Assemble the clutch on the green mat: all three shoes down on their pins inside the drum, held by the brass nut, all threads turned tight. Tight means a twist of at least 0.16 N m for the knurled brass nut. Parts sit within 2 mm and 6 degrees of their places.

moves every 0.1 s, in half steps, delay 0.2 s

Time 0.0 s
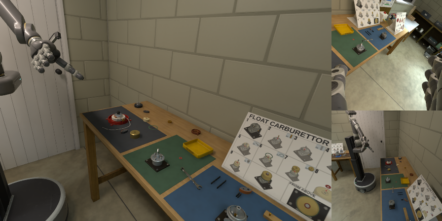C521 R399530434578545456475457413152t500408676i530590678m500590678r470590678e275431478

hold
Ri500503499r500503499
Ri500513494r500513494
Ri500521490r500521490
Ri500528482r500528482
Ri500521485r500521485
Ri500512490r500512490
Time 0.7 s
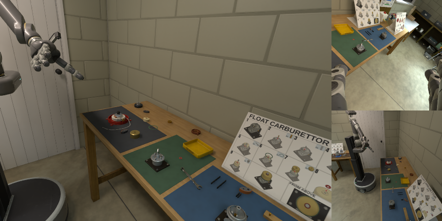C521 R399530434578545456475457413152t500408676i530611668m500590678r470611668e275431478

hold
Ri500508494r500508494
Ri500507494r500507494
R500506500i500505496r500505496
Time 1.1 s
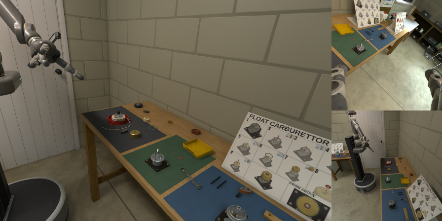C521 R399530434578545456475457413152t500407676i530619662m500590678r470619662e275431478

R500518500i500503497r500503497e500518500
R500534500i500501499r500501499e499536502
R500546500e504544498
R500550500e508542496
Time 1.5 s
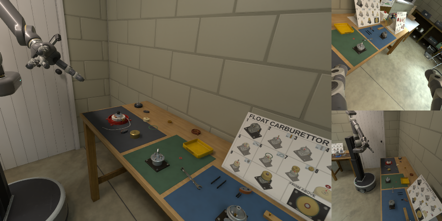C521 R399534434578545456476457413152t500407676i530624657m500590678r470624657e275435477

R500548500e507542498
R500542500e500540500
R500536500e497540500
R500528500e489540504
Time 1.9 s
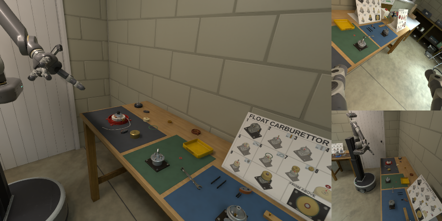C521 R399545434578545456475457413152t500407676i530625657m500590678r470625657e276444477

Re488526505
hold
hold
hold
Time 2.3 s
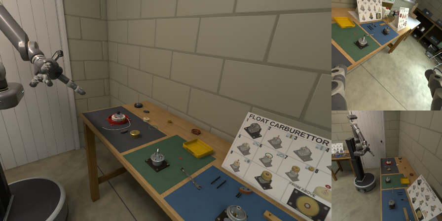C521 R399548434578545456475457413152t500407676i530625657m500590678r470625657e274450478

hold
R512508510501494506500
R527516524501488511500t500504500m500496500
R547526541500478518500t500512500m500488500
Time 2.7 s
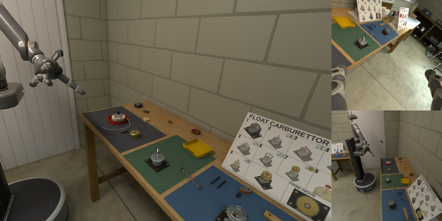C521 R401549436578547459479457412152t500407676i530625657m500590678r470625657e275449477

R560534557501470524500
R565536566500464526500t500510499m500489499
R561532571500460526500t500508499m500490499
R547524562501466521500t500507500m500489500
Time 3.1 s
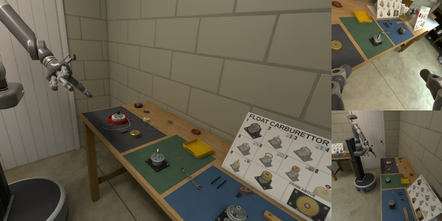C521 R412556447576559473503455411135t500419676i530625657m500578678r470625657e286450474

R535516549500472516500t500507500m500488500
R530512543498474512500t500507500m500487500
R530510543498474512500t500507500m500488500
R537516556497466516500t500508500m500488500
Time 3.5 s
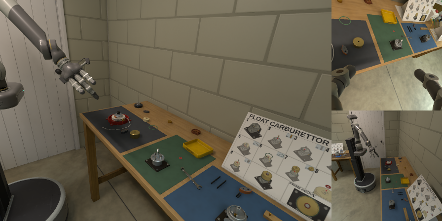C521 R421562459572569491532457416110t500428676i530625657m500561678r470625657e295451473

R543520574492452519500t500508499m500488500e558514511
R543524580488442521500t500509499m500488500e565518509
R540524577485438521500t500509500m500488500e567522501
R532526565482436522500t500510500m500495500e568526496
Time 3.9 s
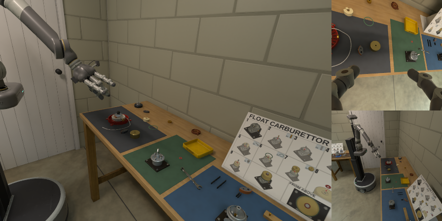C521 R430567476560580511567458438087t500437676i530625657m500548678r470625657e306454474

R527528558481432520500t500510500m500495500e571530496
R522532549480432518500t500510500m500497500
R518536538479434519500t500510500
R518542525478434518500t500506500m500499500
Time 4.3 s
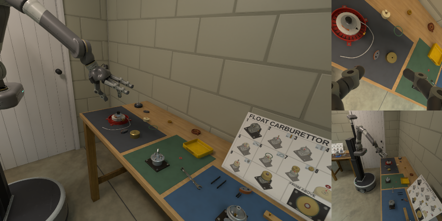C521 R435573487540589522591463480073t500446676i530625657m500542678r470625657e322460474

R519548518476434517500t500506499i500498502m500489498r500498502
R522562508473434517500t500502500i500500499m500499500r500499500
R527576502472436516500t500505500
R531592500476442514500r500500499
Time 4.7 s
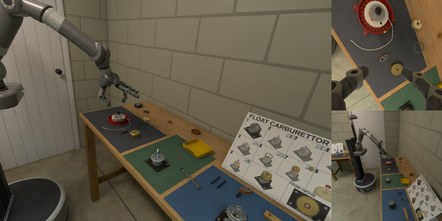C521 R438584491517597518591478534060t500453675i530624657m500536677r470624657e339472475

R533600498480450512500t500504500i500504496r500505496
R531598500484462507500i500505496r500505496
R530588504487474503500
R525568505492484501500r500503497
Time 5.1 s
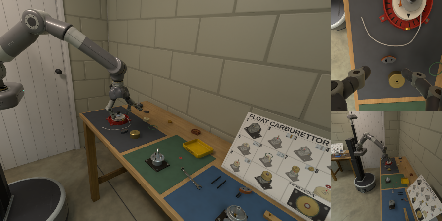C521 R445605490502600506572494569060t500456676i530621660m500540678r470622659e356490478

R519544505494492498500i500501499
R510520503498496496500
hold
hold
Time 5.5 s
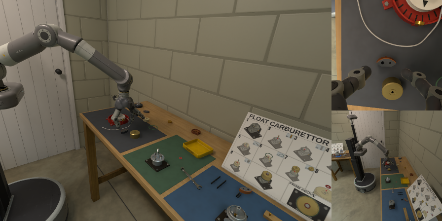C521 R449616491501600502566498575060t500457676i530625657m500540678r470625657e362499481

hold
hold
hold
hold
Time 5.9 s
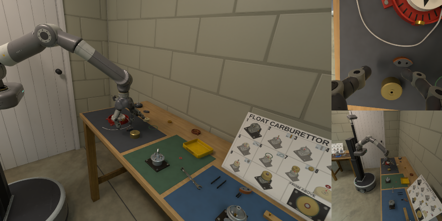C521 R449616491502600502566497575060t500457676i530625657m500540678r470625657e362499481

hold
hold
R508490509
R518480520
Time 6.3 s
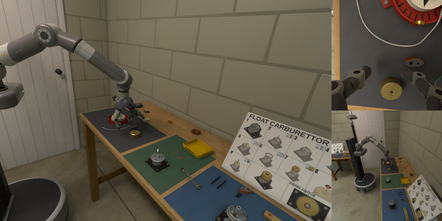C521 R449616491502600502566497575060t500457676i530625657m500540678r470625657e362499481

R529468537
R537464549
R538478552500498500500
R533500545
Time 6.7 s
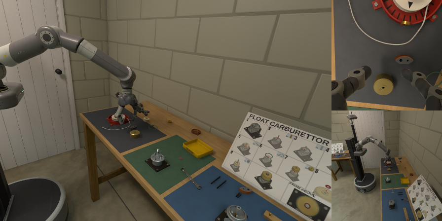C521 R456609500502600502566497575060t500457676i530625657m500540678r470625657e363503485

R523526529
R511544515
R505544507
R503532503
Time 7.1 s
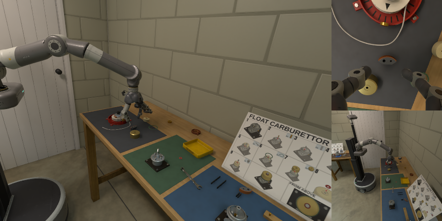C521 R460614505501600502565498576060t500457676i530625657m500540678r470625657e367512488

R500518500
hold
hold
R499510502
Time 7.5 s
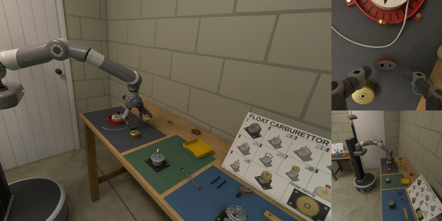C521 R460618506502600502565497576060t500457676i530625657m500540678r470625657e368515489

R499524502500498500500
R500532500
R501530498
R500522500
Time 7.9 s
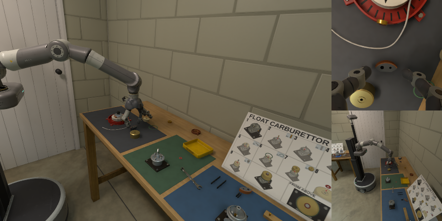C521 R460623506502600502565497576060t500457676i530625657m500540678r470625657e369517489

R500514500t500504500m500496500
R499508502t500505500m500495500
hold
R500502500t500505500m500495500
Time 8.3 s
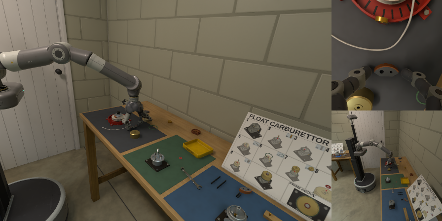C521 R460626506502600502565497576056t500459676i530625657m500538678r470625657e369519489

Rt500505500m500495500
Rt500501500m500499500
Rt500503500i500498502m500495499r500497502
R500500500t500505499i500494505m500491498r500493506
R500486500i500493506r500493506
R500466500t500507499i500492506m500490498r500492506
R500438500500504500500i500492506r500492506
